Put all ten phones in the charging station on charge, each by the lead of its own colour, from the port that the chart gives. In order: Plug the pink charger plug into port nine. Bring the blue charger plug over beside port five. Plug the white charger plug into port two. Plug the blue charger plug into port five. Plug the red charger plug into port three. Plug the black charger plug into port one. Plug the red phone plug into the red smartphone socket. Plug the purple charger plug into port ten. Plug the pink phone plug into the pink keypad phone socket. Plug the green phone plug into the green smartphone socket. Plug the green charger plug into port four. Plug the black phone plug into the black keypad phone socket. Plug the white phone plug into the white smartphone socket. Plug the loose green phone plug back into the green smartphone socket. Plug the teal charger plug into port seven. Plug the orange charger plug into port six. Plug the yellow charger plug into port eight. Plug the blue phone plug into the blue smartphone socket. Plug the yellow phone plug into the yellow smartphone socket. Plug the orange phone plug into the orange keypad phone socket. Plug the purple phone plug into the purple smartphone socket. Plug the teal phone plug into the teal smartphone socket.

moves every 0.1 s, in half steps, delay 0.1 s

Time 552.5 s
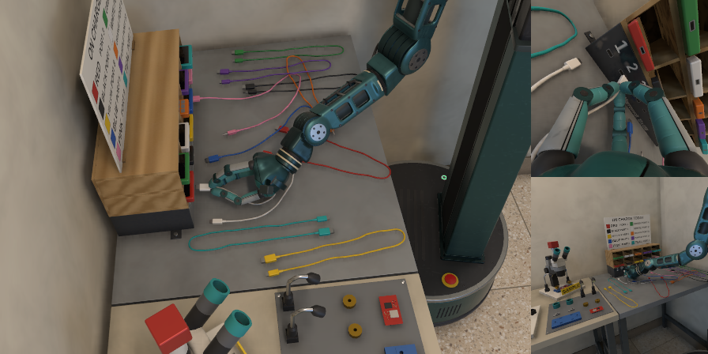C552 R458759444403522491481451585001t500491653i508505653m493504651e562715499

hold
R500500500
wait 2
R496500499499500496500
R492502498497498489500
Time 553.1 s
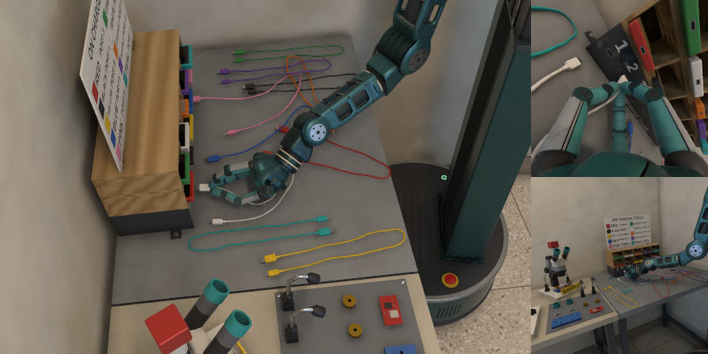C552 R458760444403523491480451585001t500491653i508505653m493504651e562715498

R491502495494496484500
R491502495494496484500
R492500498497496489500
R496500499
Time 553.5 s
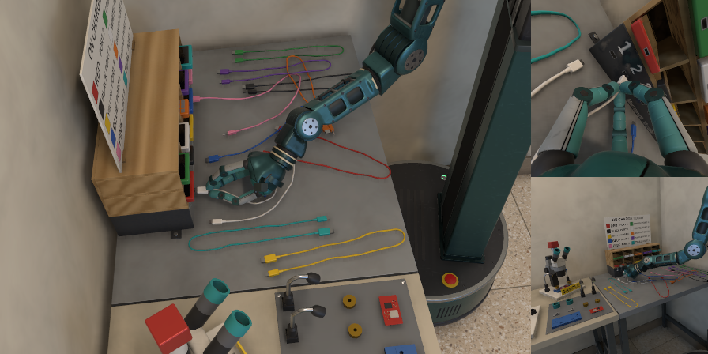C552 R456760443406532487473456586001t500491653i508505653m493504651e559714498

hold
hold
R500500500
hold
hold
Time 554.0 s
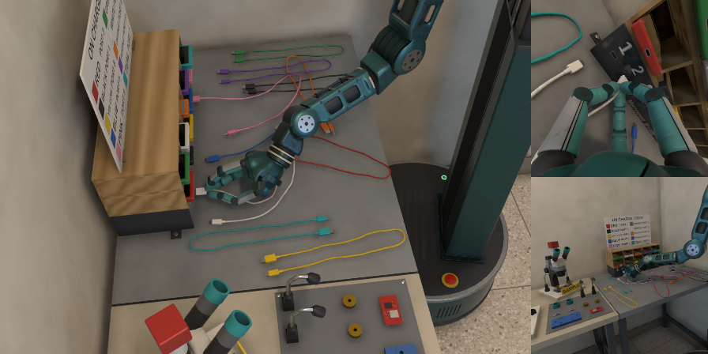C552 R456760442407533487472457586001t500491653i508505653m493504651e559714498

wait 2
R498500499
R496498499
hold
R496500501
hold
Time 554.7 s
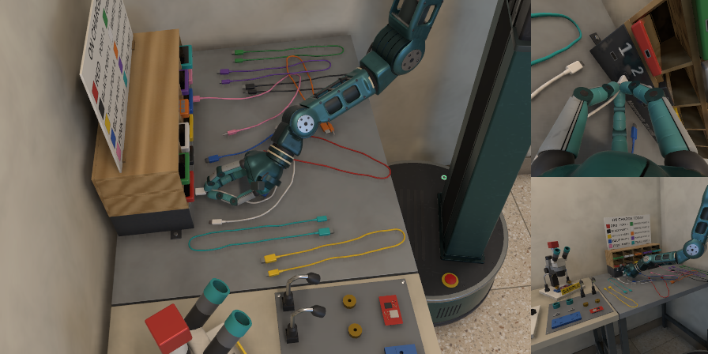C552 R456760442407533487472457586001t500491653i508505653m493504651e559714498

hold
R496498501t500502500m502499500
Rt500502499m503498499
R494498498t500504499m504498499
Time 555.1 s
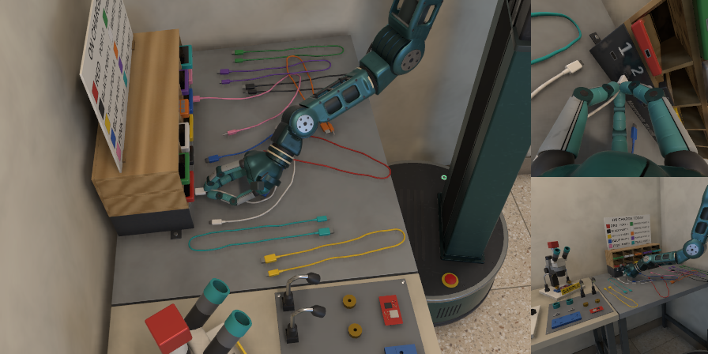C552 R456760443407533487472457586002t500490653i508505653m493504652e558714498

Rt500505497m506497497
R494498498t500507496m507496496
R494500500t500508495m508495495
R494500500
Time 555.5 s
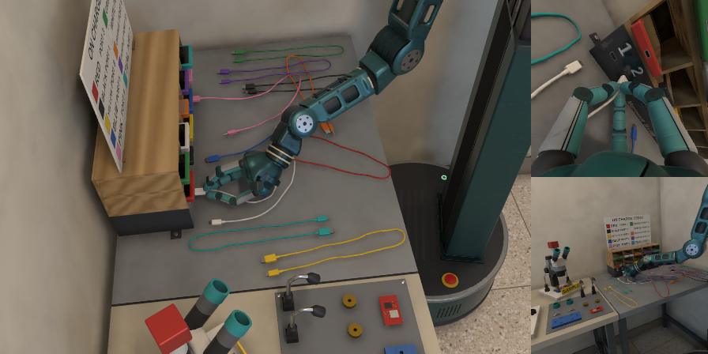C552 R455760442407533486472457586001t500490653i508505653m493504652e558714498

Rt500502500m501499500
Rm502499499
R494500500t500504499m503498498
Rt500506498m505497497
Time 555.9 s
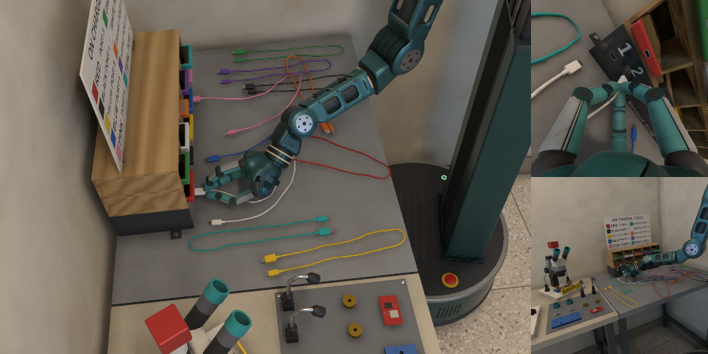C552 R455760442407533486472457586002t500490654i508505653m493504652e558714498

Rt500507496m507496496
Rt500508495m508495495
hold
hold
